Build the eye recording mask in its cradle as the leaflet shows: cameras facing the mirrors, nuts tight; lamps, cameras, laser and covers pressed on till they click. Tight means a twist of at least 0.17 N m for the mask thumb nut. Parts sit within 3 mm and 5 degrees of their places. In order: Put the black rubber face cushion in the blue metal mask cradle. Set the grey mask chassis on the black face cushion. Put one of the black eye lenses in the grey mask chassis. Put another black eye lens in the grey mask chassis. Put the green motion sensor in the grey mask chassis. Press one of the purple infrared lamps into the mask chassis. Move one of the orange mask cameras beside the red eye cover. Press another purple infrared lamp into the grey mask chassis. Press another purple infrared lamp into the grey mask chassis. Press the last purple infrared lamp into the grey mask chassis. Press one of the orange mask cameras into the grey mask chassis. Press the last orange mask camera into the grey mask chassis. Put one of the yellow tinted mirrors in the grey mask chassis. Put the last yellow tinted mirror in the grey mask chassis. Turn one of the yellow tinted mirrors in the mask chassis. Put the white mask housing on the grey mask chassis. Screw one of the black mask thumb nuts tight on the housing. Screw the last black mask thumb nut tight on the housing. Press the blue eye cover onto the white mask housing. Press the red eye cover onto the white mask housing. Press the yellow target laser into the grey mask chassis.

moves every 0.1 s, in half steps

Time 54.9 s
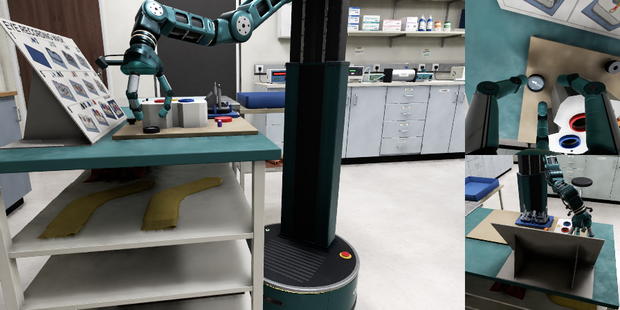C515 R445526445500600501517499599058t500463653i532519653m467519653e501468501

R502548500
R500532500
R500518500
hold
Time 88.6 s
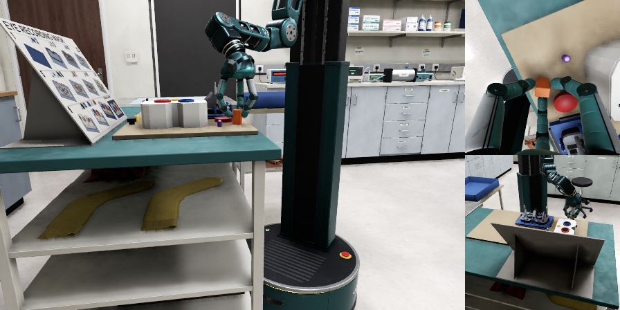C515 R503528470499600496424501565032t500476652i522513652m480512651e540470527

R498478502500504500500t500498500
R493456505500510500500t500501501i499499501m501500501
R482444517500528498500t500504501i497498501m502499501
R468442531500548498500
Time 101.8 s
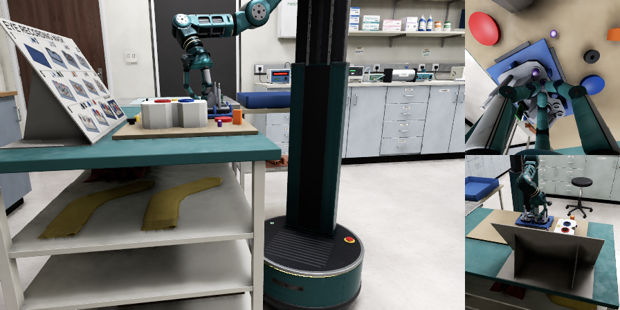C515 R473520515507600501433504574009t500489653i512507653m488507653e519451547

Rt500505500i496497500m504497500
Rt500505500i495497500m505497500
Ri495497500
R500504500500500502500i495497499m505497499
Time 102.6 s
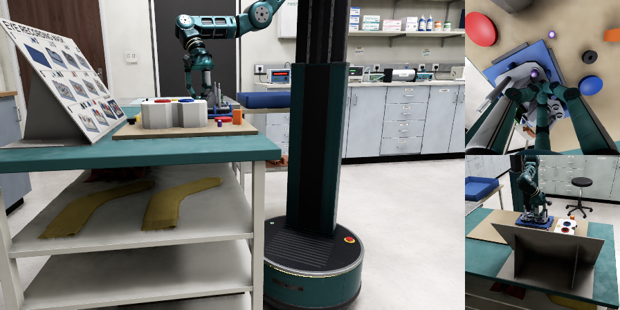C515 R473522515501600500432501574000t500494653i507504653m493504653e522453548

Ri491495495
R500516502502500500500
R500508502
R500500502
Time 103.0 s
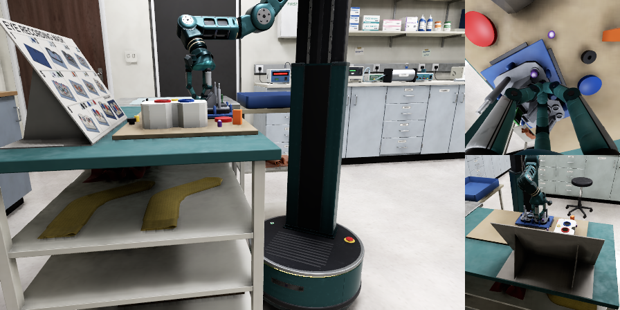C515 R473522516500600500432500574000t500494653i507504653m493504653e523454548

R500496502
R500494500
hold
R500498500
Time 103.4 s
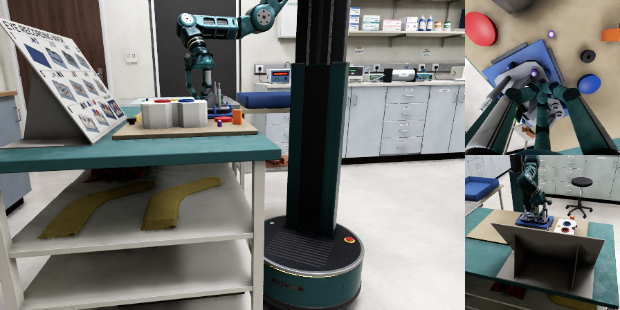C515 R473521516500600500432500574000t500494653i506503653m494503652e524455548

Rt500508496i491495495
Rt500509495i490494493m509495494
Rt500508496i491495494m508495495
Rt500502497i497498496m503498497
Rt500495499i503502499m497502499
Rt500492500i505503500m494503500
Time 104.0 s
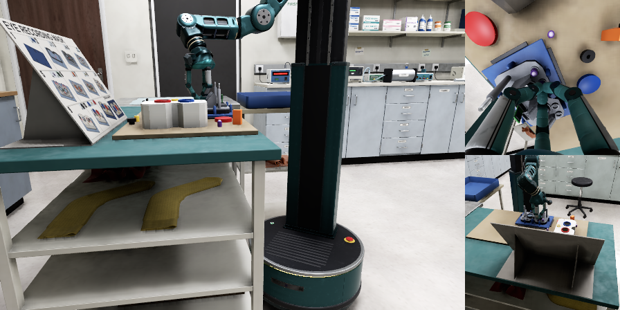C515 R473521516500600500432500574000t500492652i508504652m493504652e524455548

Rt500494500
Rt500496500
Ri502501500
hold
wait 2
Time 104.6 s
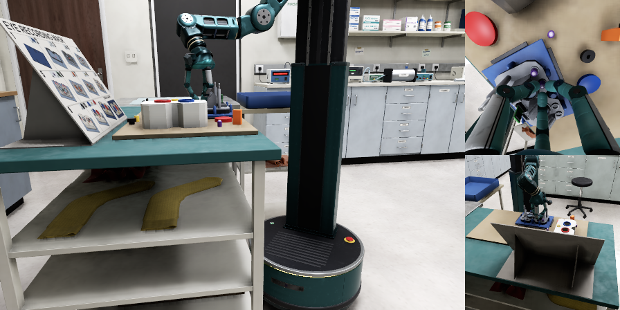C515 R473521516500600500432500574012t500486652i512507653m487507653e524455548

R495490497499496504500t500495500i504502500m496502500
R489480492495490509500
R475478483491478520500t500496500
R464480473486464530500
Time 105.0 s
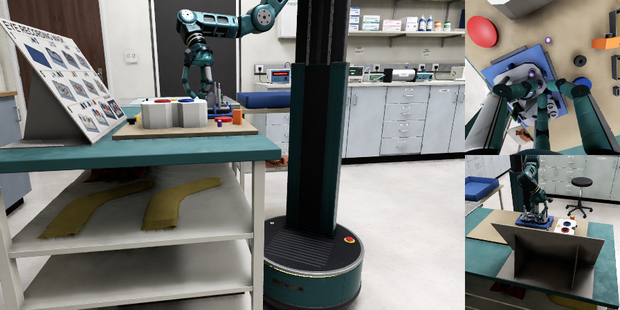C515 R470517514493600496427497568020t500481652i515509652m484509653e524455548

R458480460484448543500
R457478452481436549500
R468476446481428549500
R480474446482424545500
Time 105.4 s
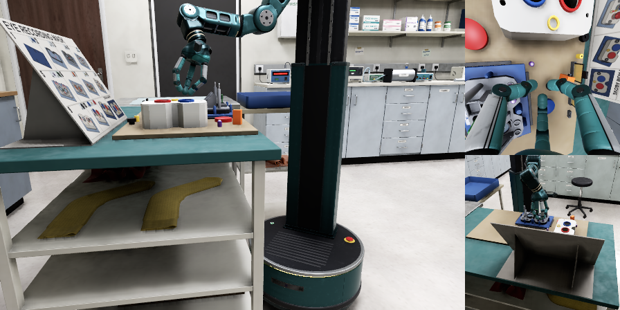C515 R461513504467591475409477533021t500481652i516509653m484509653e526456546

R497476448486422540500
R511478452489422536500
R526482454490420532500
R536482458492420527500
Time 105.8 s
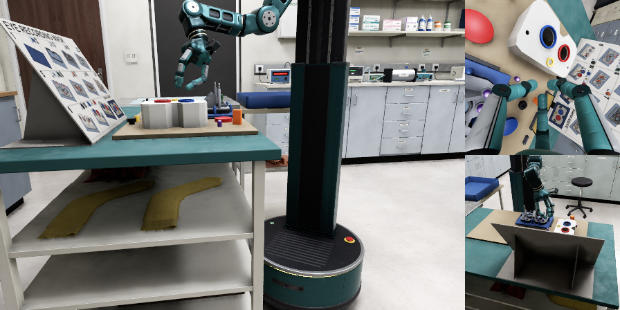C515 R462508493467578447413453484021t500481652i516509653m484509653e527456545

R546486467491422523500
R551488472491424520500
R553490478492424517500
R556492484492424517500
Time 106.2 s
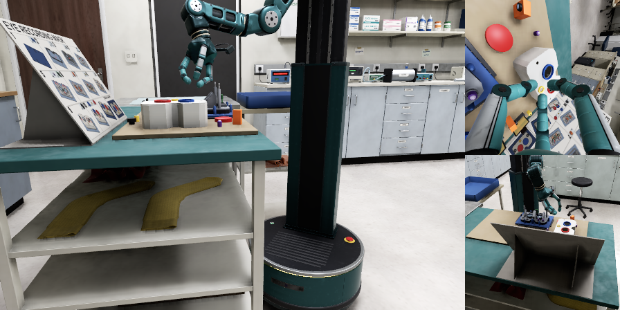C515 R473505486490571430442439446021t500481652i516509653m484509653e529457543

R555494488492424517500
R553496492491426520500
R546498497491426522500
R541504502491426523500
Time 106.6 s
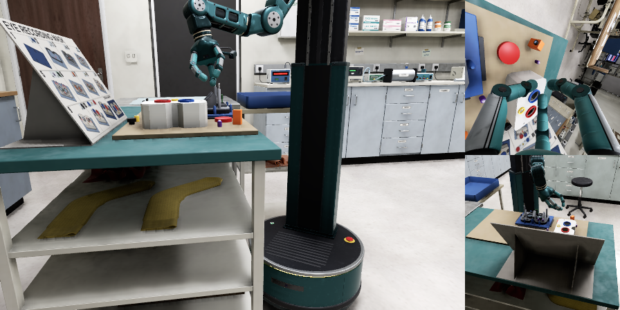C515 R485504484519568429486430430021t500481652i516509653m484509653e530458542

R529506504492426527500
R521510507492426529500
R507516509493426535500
R495520511494426539500
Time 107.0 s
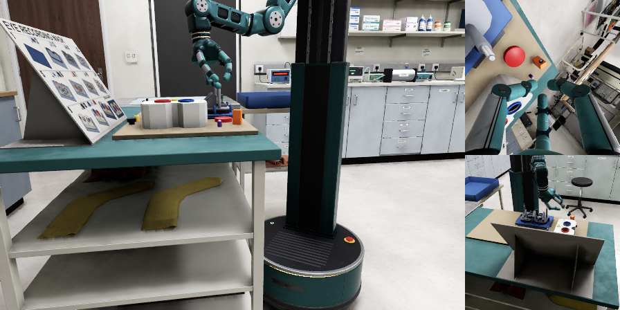C515 R490506486540571441538429440021t500481652i516509653m484509653e531458541

R484524512496426545500
R472524514499428549500
R456526515503428552500
R443526514508428555500
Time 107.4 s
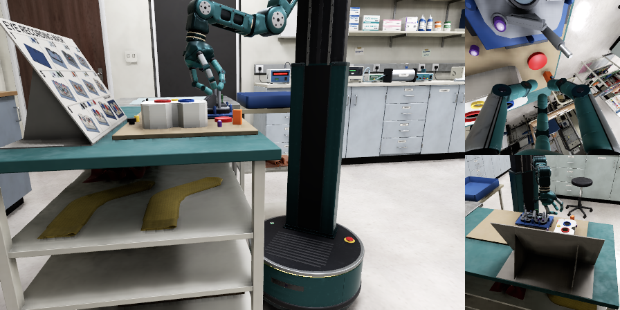C515 R484512490540584463583450474021t500481652i516509653m484509653e533458539

R433524514513430559500
R429522514517432560500
R433522514520438554500
R441524515522448543500
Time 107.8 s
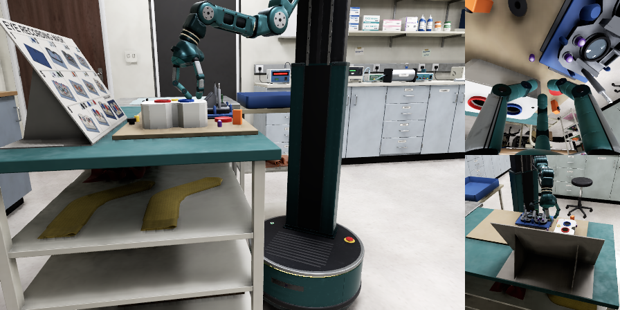C515 R469517493514598488598488517021t500481652i516509653m484509653e534458538

R459526512519464532500
R477528509513478518500
R491522505505490509500
R496508503
